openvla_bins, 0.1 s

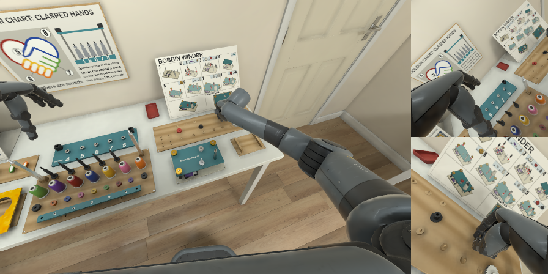R 80 -99 860, 0 62 79, -32 -74 59, 5, tips 17 35 123, 24 56 125, 6 55 125, -14 43 56. L -435 -52 450, -1 62 79, 9 78 -61, 96, tips 17 13 122, 29 -106 123, 6 -107 125, -18 -107 121. Base. Head -5 52. Camera 646, 0 -62 -79

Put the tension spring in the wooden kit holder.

128 129 130 128 128 128 0 128 128 128 128 128 128 128 128 128 128 128 128 128 128 128 128 128 128 255 128 128 128 128 128 128 128 128 128 128 128 128 128 128 128 128 128
